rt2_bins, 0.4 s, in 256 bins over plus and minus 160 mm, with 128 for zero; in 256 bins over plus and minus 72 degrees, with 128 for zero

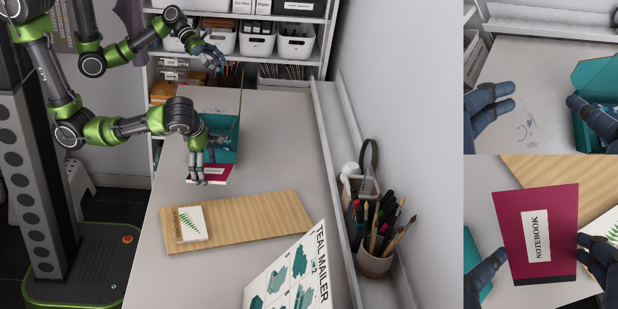R 543 -278 98, 22 -7 -97, -28 -96 0, 82, tips 0 -49 145, 12 50 147, -12 50 147. L 554 208 204, 78 -4 -62, -5 -100 0, 60, tips 0 39 138, 12 -38 139, -12 -38 138. Base. Camera 608 -1318 923, 0 81 -59, 100 3 5

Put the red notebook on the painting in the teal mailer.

0 120 196 130 129 138 142 118 128 128 128 128 128 128 128 128 128 128 128 128 128 128 128 134 128 128 128 128 128 128 128 128 128 128 128 128
